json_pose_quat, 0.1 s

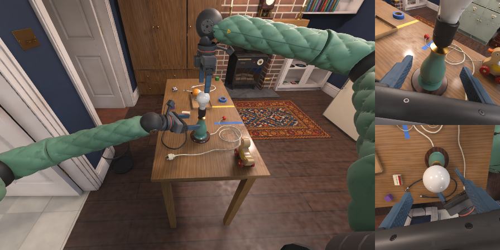R 697 -219 308, 0 0 -100, -100 8 0, 90. L 681 -167 131, 29 -89 -35, -95 -31 0, 83. Camera 146 -20 579, 74 -17 -65, -22 -97 0
{"right": {"position": [0.697, -0.219, 0.308], "rotation": [0.000, -0.680, 0.733, 0.002], "gripper": 0.090}, "left": {"position": [0.681, -0.167, 0.131], "rotation": [0.336, 0.666, -0.479, 0.463], "gripper": 0.083}}

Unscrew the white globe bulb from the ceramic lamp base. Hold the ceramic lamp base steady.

{"right": {"position": [0.698, -0.220, 0.288]}, "left": {"position": [0.687, -0.187, 0.123], "rotation": [0.336, 0.662, -0.484, 0.464], "gripper": 0.077}}
